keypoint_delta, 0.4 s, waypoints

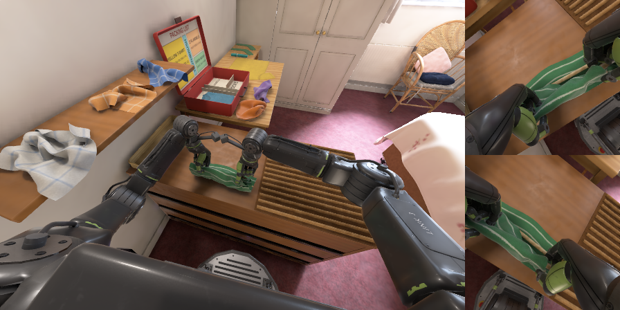R 23 554 322, -28 80 -53, 20 58 79, 0, tips 18 39 119, 17 55 121, 6 45 62, -10 43 56, -22 42 51. L -123 553 366, -6 80 -59, -28 -58 -76, 0, tips 17 -36 110, 19 -54 110, 6 -44 71, -10 -40 64, -21 -39 59. Base. Head 12 50. Camera 1315, 0 77 64, 100 0 0

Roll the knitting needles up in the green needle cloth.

R500500500t500503499i501497499m500500501r500500499l500500500 L500500500500500500500500500t501492496i501505496m500501502r500500500l501500499 B500500500 E499500
